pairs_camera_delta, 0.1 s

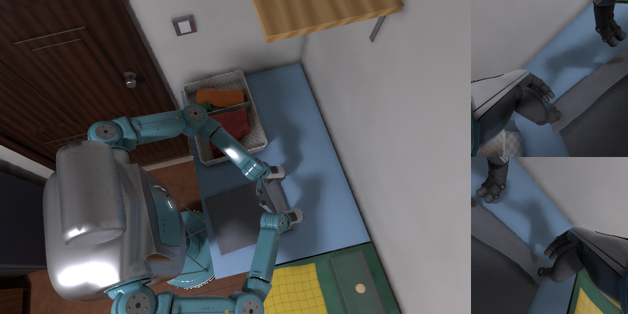R 216 256 1152, -2 40 91, 95 -29 15, 30, tips 15 24 124, 21 69 125, 4 69 125. L 163 101 1219, -3 40 92, -95 28 -15, 30, tips 15 -24 125, 21 -69 125, 4 -69 125. Base. Camera 2044, -7 -37 -93

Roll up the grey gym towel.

R: position x=+2 y=+1 z=+4 rotation rx=+0.0 ry=+0.1 rz=+0.0 grip=+2 thumb thumb_x=+0 thumb_y=-2 thumb_z=+0 index index_x=+0 index_y=+2 index_z=+0 middle middle_x=+0 middle_y=+2 middle_z=+0 | L: position x=+3 y=+0 z=+3 rotation rx=+0.0 ry=+0.0 rz=-0.1 grip=+2 thumb thumb_x=+0 thumb_y=+2 thumb_z=+0 index index_x=+0 index_y=-2 index_z=+0 middle middle_x=+0 middle_y=-2 middle_z=+0 | base forward=+0 left=+0 turn_left=+0.0
